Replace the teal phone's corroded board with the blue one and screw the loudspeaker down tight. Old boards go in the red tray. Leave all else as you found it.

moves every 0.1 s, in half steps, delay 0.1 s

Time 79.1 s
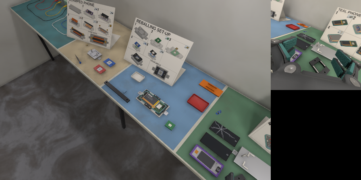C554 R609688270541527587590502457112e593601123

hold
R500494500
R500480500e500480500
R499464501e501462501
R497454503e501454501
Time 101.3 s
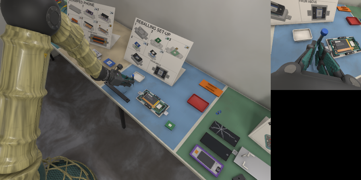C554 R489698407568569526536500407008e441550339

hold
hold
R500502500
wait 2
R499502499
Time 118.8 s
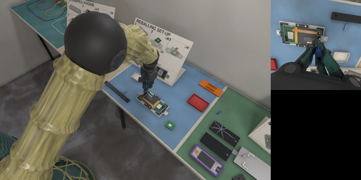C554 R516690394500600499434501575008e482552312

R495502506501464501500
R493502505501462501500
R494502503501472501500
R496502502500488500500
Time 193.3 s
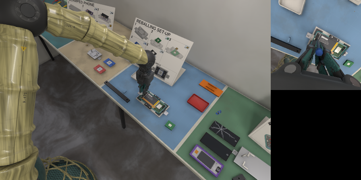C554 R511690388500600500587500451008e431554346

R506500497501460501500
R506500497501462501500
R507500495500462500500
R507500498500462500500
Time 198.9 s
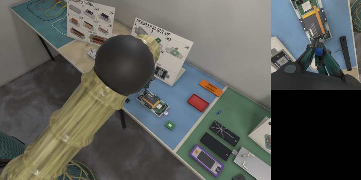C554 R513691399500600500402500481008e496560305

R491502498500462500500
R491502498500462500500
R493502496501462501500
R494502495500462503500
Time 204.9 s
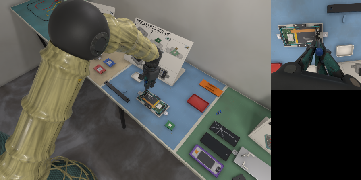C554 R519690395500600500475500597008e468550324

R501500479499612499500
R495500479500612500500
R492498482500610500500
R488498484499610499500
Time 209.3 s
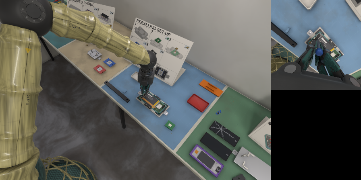C554 R513690388500600500598500483008e436552343

R508500500500462500500
R508500500500462500500
R507500501500462500500
R506500503500462500500
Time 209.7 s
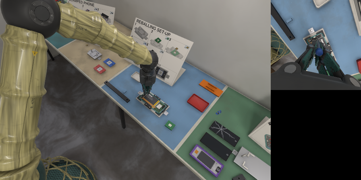C554 R514691388500600500599500512008e442551340

R506500503500462500500
R506500503500462500500
R506500503501462501500
R506502503501462501500
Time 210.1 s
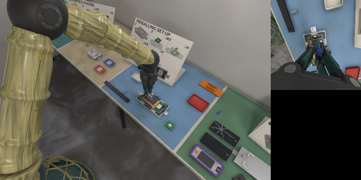C554 R516691388500600500592500540008e448549336

R506502503501462499500
R506500503501462499500
R506500505500462500500
R506500505500462500500
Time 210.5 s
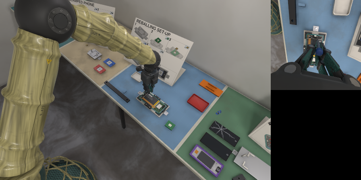C554 R517691389500600500576500565008e453549332

R506502505500462500500
R503500506500460500500
R503500506500462500500
R505500507500462500500
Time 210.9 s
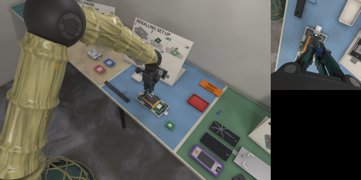C554 R518691390500600500554501584008e459549329

R502502507500462500500
R502502507501462499500
R502500507503462500500
R502502507501462501500
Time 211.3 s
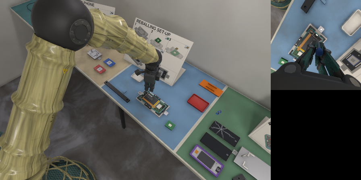C554 R519691392500600500528500596008e464549326

R502502507500462500500
R499502507500462500500
R499500507500462500500
R499502507500460500500
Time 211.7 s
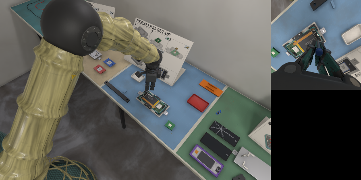C554 R519691393500600500499500600008e469550323

R499502507500462500500
R496502507500462500500
R496500507500462500500
R496502507501462501500
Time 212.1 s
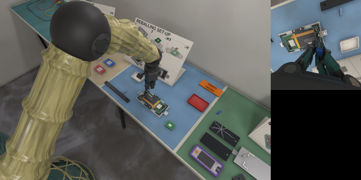C554 R519691395500600499470501595008e473551320

R496502507501462501500
R496502507500462500500
R495500506501462499500
R495500506503462500500
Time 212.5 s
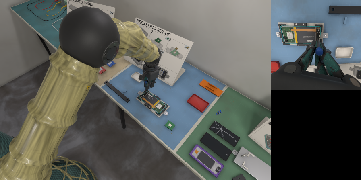C554 R518691396500600499444501583008e478552317

R495500506501462501500
R495502506500462500500
R493502505500462500500
R493500505500466500500
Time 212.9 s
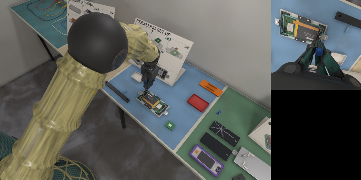C554 R517691398500600500422501563008e482553315

R497500503501480501500
hold
R500500500
hold
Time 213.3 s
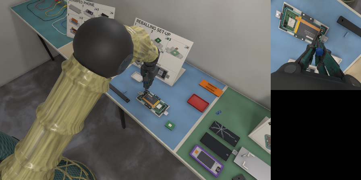C554 R517691398500600500417500555008e484554313

R497500500500496500500
R496502502500482500500
R494502503500468500500
R493500502500462500500
R493502502501460501500
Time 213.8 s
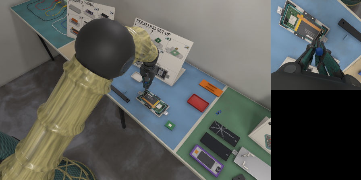C554 R516691398500600499409500541008e486555312

R493502502501462501500
R493502502500462500500
R492502500500462500500
R492502500500462500500
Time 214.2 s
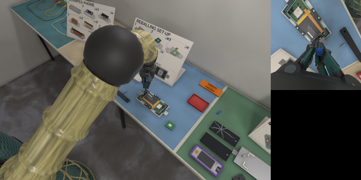C554 R514691399500600499401500513008e490557309

R492502500501462501500
R492502500501460501500
R491502498501460501500
R491502498500462500500
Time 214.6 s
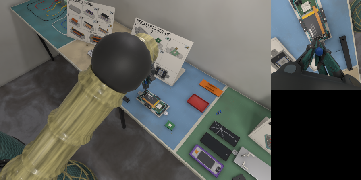C554 R513691399500600500401500483008e494559306

R491502498500462500500
R491500498500462500500
R493502496500462503500
R493502496500462503500
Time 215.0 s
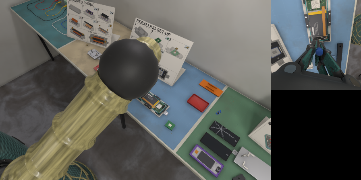C554 R511691398501600500409501459008e496560304

R493502496500462500500
R493502496500462500500
R493502496500460500500
R494502495501462501500
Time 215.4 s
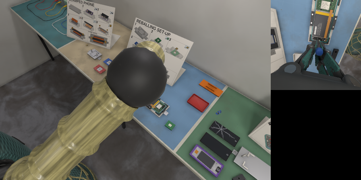C554 R510691397501600500427500432008e501563300

R495502493500462503500
R495500493499462501500
R495500493500462500500
R494502495500462500500
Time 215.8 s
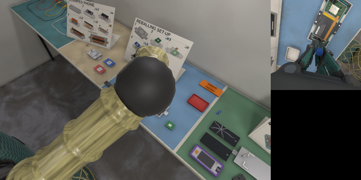C554 R509691396500600500450500414008e505565296

R495500493500462500500
R497500492499462501500
R497500492500462503500
R498502493501462501500
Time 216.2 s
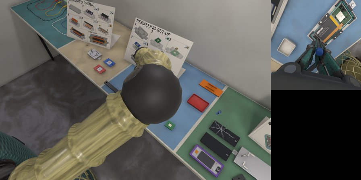C554 R508691394500600500477500403008e508568293

R498502493500460500500
R498500493500460500500
R498500493499462501500
R501500493499462501500
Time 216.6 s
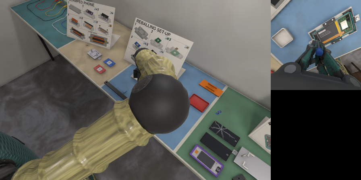C554 R508691393500600500506500400008e512570290

R501502493500462500500
R501502493500462500500
R501502493500462500500
R502500491499462501500
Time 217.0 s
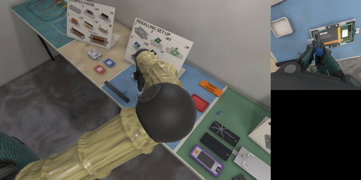C554 R509691391500600500535500406008e515573287

R502500491499462501500
R503502494500462500500
R503500494500462500500
R504500496500462500500
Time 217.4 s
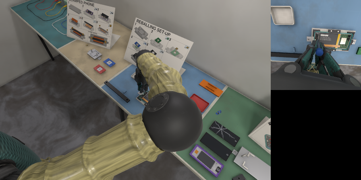C554 R509691390500600500560500420008e517576283

R506500497500462500500
R507500495500462500500
R505500494500462500500
R504500496500462500500
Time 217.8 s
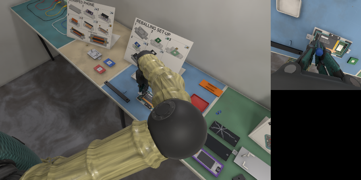C554 R511691389500600501581500441008e520579281

R506500497499462499500
R504500498499466499500
R503500500500482500500
hold
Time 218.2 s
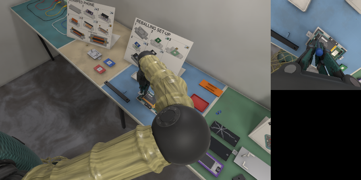C554 R512691388500600500593500464008e521581279

hold
R500496500500500500500
R497494500500508500500
R492496503499544499500
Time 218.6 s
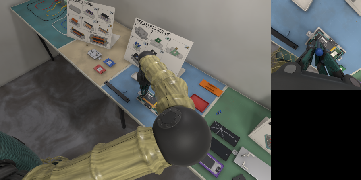C554 R512690388500600500593500464008e521581279

R485498508499584499500
R484498515500604500500e467460532
R485498516500606500500e465462535
R491498516500608500500e459460541
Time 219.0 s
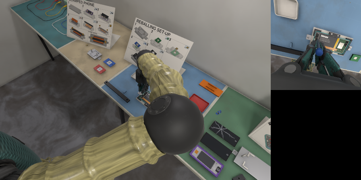C554 R509690390500600500555500416008e514573286

R494500519500610500500e454458544
R497498521499612499500e451458547
R502498521499612499500e450460549
R506498520501612499500e445462548
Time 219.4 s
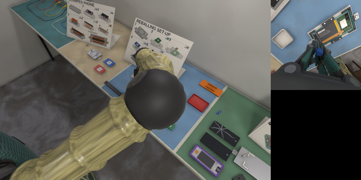C554 R508690394500600500475500403008e504564296

R511500518501612499500e444466546
R513498515500612500500e445470548
R516496512499612499500e442470548
R519498506499612499500
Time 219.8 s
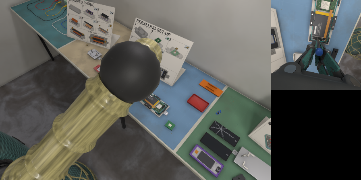C554 R511690398500600500411500455008e492557306

R520498502500612500500
R520498499501612499500
R518500495499610499500
R517500491499610499500
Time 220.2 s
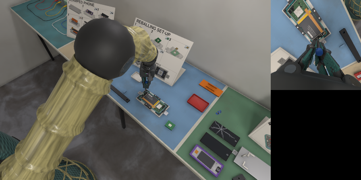C554 R516690398500600500407500537008e479552316

R515498487499610499500
R512498484499612499500
R509498481500612500500e444490538
R505500480500612500500e442492536
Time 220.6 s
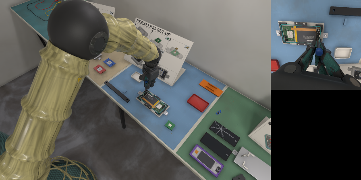C554 R519690395500600500466500594008e466550325

R501500479499612499500e435496541
R494500480499610499500e430500544
R489498482499610499500
R487498482499612499500
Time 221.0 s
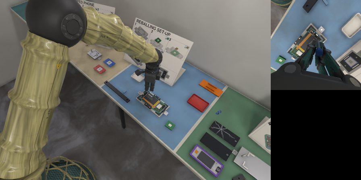C554 R519690391500600500548500588008e452550334

R485500484499612499500
R483500489500610500500
R480500492500610500500
R480498498499612499500
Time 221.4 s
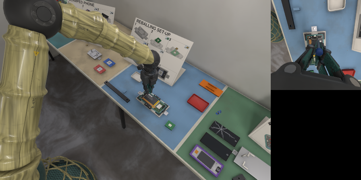C554 R515690388500600500597500523008e435553345

R479500502499610499500
R480500506500602500500e442530536
R485500508500592500500e471512514
R489500506500576500500e497496497
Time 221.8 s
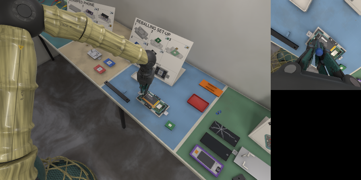C554 R511690389500600500584500446008e422559352

R493500505500542500500e505492491
R496498502500514500500e504496496
hold
hold
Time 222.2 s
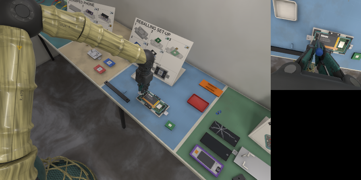C554 R510690389500600500566500425008e423558351

hold
R500500500
R500502500
R501502501
hold
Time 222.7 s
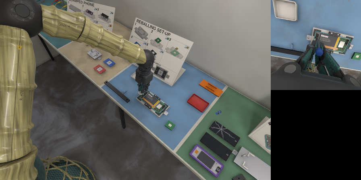C554 R510690390500600500566500425008e423558352

hold
hold
R499498499
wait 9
R499500501
hold
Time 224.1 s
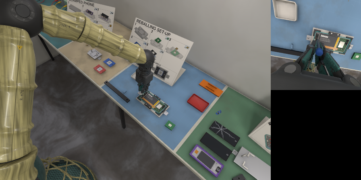C554 R510690389500600500566500425008e423558352

hold
hold
hold
R500498500500494500500
R503500497500480500500
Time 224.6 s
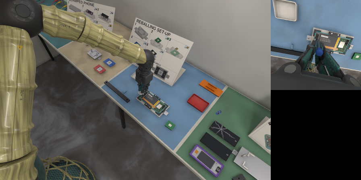C554 R510690390500600500568500426008e423558351

R504500496500468500500
R505500494500462500500
R506500497500460500500
R506500497500462500500
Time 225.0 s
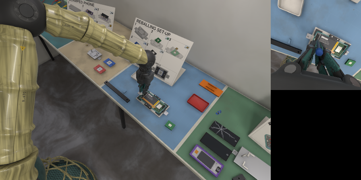C554 R511690389500600500585500447008e428556348

R506500497500462500500
R504500496500462500500
R506500497500462500500
R507500498500460500500
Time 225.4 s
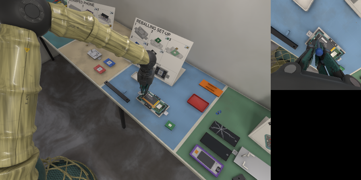C554 R512690388500600500596500474008e434553344

R507500498500460500500
R508502497500462500500
R508500500501462501500
R509500502500462500500
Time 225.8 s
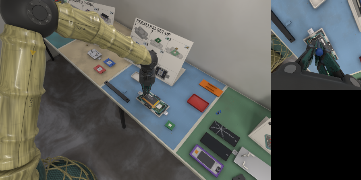C554 R514691388500600500600500503008e441551340

R509502502500462500500
R506502503500462500500
R506500503500462500500
R506500503500462500500
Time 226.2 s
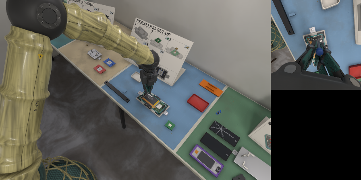C554 R516691388500600500595500532008e446550337

R506502503500462500500
R506502503501462499500
R506500503501460499500
R504500504500460500500
